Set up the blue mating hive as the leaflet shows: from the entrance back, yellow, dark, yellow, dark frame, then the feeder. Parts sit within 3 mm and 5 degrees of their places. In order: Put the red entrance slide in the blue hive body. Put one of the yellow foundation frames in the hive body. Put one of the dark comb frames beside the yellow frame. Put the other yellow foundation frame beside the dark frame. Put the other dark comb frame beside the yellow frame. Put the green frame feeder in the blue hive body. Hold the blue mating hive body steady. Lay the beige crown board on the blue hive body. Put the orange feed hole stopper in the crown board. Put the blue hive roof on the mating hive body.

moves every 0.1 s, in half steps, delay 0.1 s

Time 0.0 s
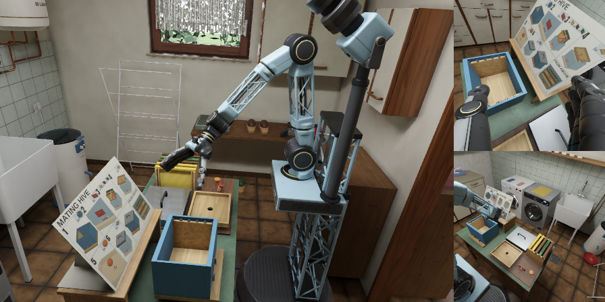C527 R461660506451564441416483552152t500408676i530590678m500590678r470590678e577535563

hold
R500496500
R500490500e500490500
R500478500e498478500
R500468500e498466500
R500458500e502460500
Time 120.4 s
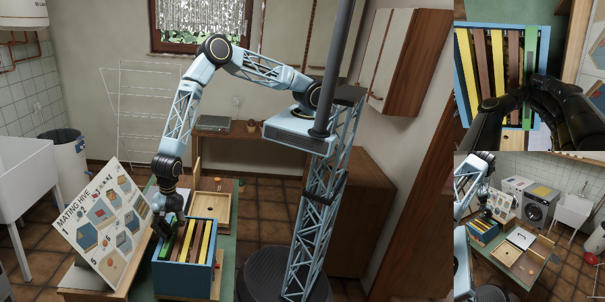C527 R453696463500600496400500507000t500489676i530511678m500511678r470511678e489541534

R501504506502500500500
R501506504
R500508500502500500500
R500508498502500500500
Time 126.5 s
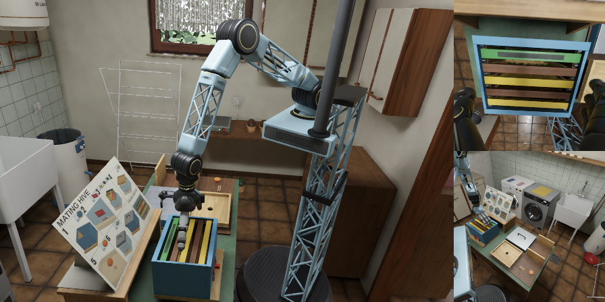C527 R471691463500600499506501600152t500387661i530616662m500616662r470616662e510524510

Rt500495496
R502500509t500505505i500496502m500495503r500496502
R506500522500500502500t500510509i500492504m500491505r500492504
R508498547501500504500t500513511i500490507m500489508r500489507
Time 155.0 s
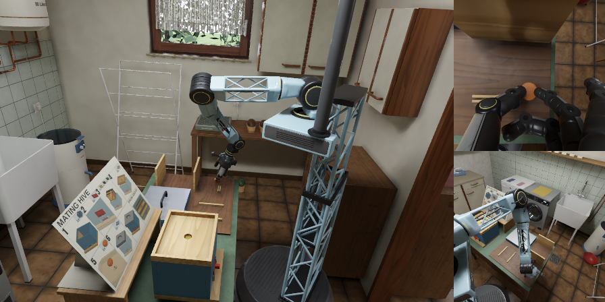C527 R498741638465594506508496600014t500482679i530609668m500519679r470475619e476586577

R495414468e502412464
R485408446e508404444
R481420426e512402427
R476432411e519412414
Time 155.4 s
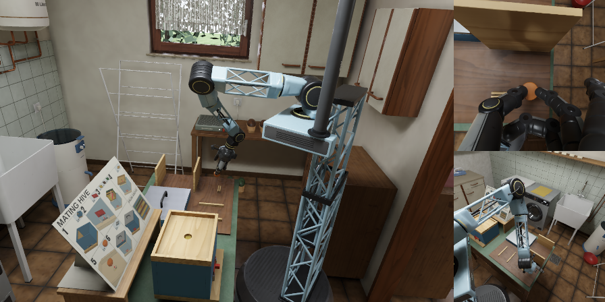C527 R496725632465593506508496600013t500485679i530609668m500522680r470475619e476571570

R475444400e524418409
R473450398e531422406
R471452397e537420408
R471452397e543420413
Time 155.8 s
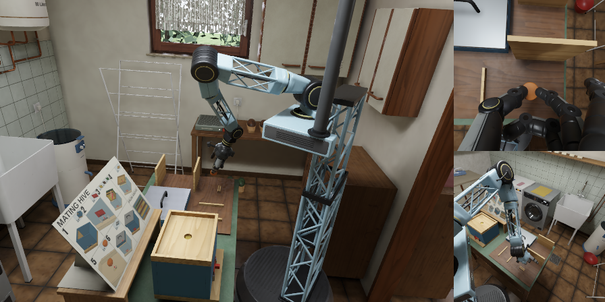C527 R491713613465593507508496600013t500485679i530609668m500522680r470475619e481553551

R474452396e549420418
R473452398e555420426
R473452398e561420427
R473452398e564424432
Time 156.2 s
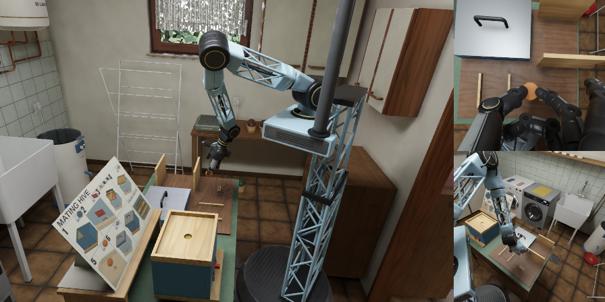C527 R485703592465593506508496600013t500485679i530609668m500522680r470475619e491537534

R474454396e567428437
R478458393e568434441
R481460391e570440444
R483462392e569446446
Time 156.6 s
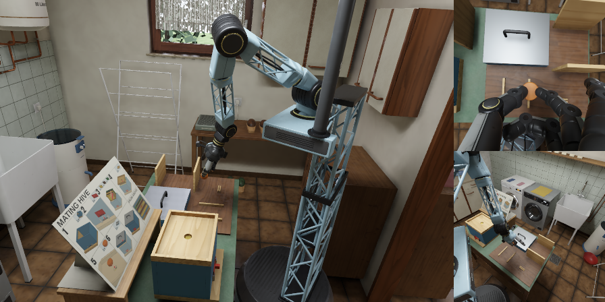C527 R480693570465594506508496600013t500485679i530609668m500522680r470475619e504522520

R485466388e571454446
R488470387e568462449
R490474387e566468453
R494478386e564476452
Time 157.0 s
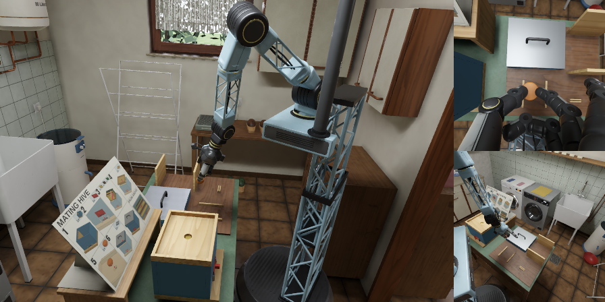C527 R476686547465594506508496600013t500485679i530609668m500522680r470475619e519512509

R496480387e564482451
R498482385e564488451
R503486384e562494452
R507490385e560500452
